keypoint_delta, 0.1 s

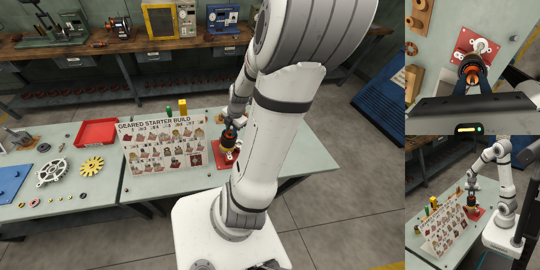R 137 571 452, 0 100 0, 63 0 -78, 27. Base. Head -15 53. Camera 782, 0 80 60, 100 0 0

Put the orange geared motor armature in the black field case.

R500506500517500479483500522 B500500500 E500500
